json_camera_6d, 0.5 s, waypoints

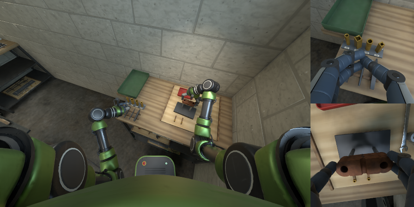R 268 -18 820, 2 48 88, 90 37 -23, 90, tips 0 -53 145, 12 51 147, -12 56 146. L -220 13 769, 14 -27 95, 98 15 -10, 0, tips 0 5 145, 12 -4 146, -12 -4 146. Base. Head 0 58. Camera 848, 0 -53 -85
{"right": {"position": [0.268, -0.018, 0.820], "rotation": [0.437, -0.792, 0.426, 0.899, 0.372, -0.230], "gripper": 0.090, "thumb": [0.000, -0.053, 0.145], "index": [0.012, 0.051, 0.147], "middle": [-0.012, 0.056, 0.146]}, "left": {"position": [-0.220, 0.013, 0.769], "rotation": [0.121, -0.949, -0.290, 0.983, 0.154, -0.096], "gripper": 0.000, "thumb": [0.000, 0.005, 0.145], "index": [0.012, -0.004, 0.146], "middle": [-0.012, -0.004, 0.146]}, "base": [0.000, 0.000, 0.000], "head": [0.000, 1.011]}

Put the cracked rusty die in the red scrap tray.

{"right": {"position": [0.297, -0.114, 0.956], "rotation": [0.628, -0.687, 0.367, 0.778, 0.536, -0.328], "gripper": 0.075, "thumb": [0.000, -0.020, 0.142], "index": [0.012, 0.027, 0.145], "middle": [-0.012, 0.024, 0.144]}, "left": {"position": [-0.220, 0.013, 0.769], "rotation": [0.120, -0.949, -0.290, 0.983, 0.154, -0.096], "gripper": 0.001, "thumb": [0.000, 0.002, 0.144], "index": [0.012, -0.003, 0.146], "middle": [-0.012, -0.003, 0.146]}, "base": [0.000, 0.000, 0.000], "head": [0.000, 1.010]}
